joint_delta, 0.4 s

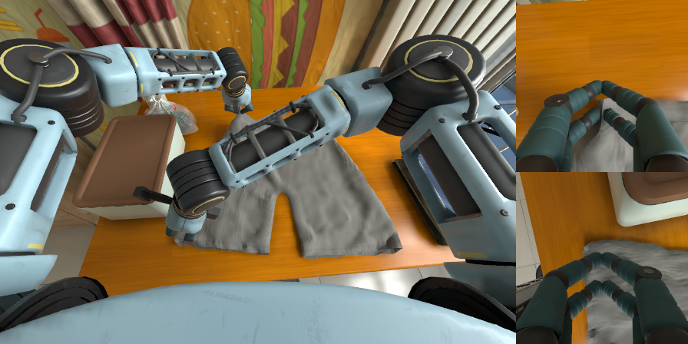R joints 100 -1 -101 114 80 -56 128, 259 167 105, 5 40 -92, 99 -13 0, 0, tips 19 -6 132, 19 6 132, -19 7 130, -19 -7 130. L joints 101 11 -119 67 83 -53 152, 664 63 93, 50 -1 -87, -1 -100 0, 0, tips 19 4 131, 19 -5 132, -19 -9 131, -19 8 130. Torso joints 599. Base. Head 0 58. Camera 123 1 534, 53 0 -85, 0 -100 0

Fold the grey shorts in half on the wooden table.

R500500500500500500500603t500447502i500553502m500557502r500447503 Lt500476485i500536473m500533478r500470480 B500500500
